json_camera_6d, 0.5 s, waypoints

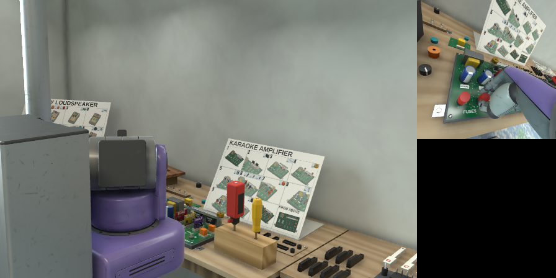R -197 254 1639, -6 96 29, 96 -2 29, 13, tips 15 33 122, 24 60 122, 6 63 123, -8 28 65, -17 31 56. Base. Camera 646, 3 -98 -21
{"arm": {"position": [-0.197, 0.254, 1.639], "rotation": [-0.287, -0.293, 0.912, 0.956, -0.025, 0.293], "gripper": 0.013, "thumb": [0.015, 0.033, 0.122], "index": [0.024, 0.060, 0.122], "middle": [0.006, 0.063, 0.123], "ring": [-0.008, 0.028, 0.065], "little": [-0.017, 0.031, 0.056]}, "base": [0.000, 0.000, 0.000]}

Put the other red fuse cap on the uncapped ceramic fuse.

{"arm": {"position": [-0.196, 0.254, 1.638], "rotation": [-0.299, -0.212, 0.930, 0.954, -0.028, 0.300], "gripper": 0.016, "thumb": [0.015, 0.032, 0.122], "index": [0.024, 0.062, 0.123], "middle": [0.007, 0.064, 0.123], "ring": [-0.008, 0.028, 0.064], "little": [-0.016, 0.031, 0.056]}, "base": [0.000, 0.000, 0.000]}
